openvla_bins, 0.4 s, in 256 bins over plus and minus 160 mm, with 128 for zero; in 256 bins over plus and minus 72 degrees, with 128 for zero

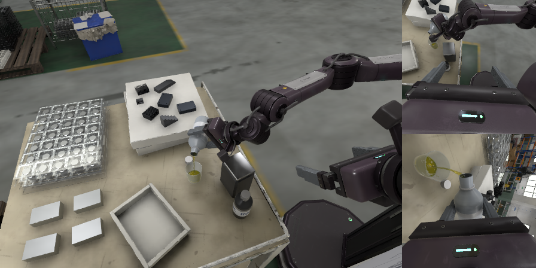R -11 16 731, -73 12 67, -58 -64 -51, 58. L 246 52 417, -11 -3 99, 95 -29 10, 110. Camera 683, -1 -66 -75

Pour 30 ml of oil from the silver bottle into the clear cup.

128 128 128 128 128 128 112 128 128 128 128 128 128 255
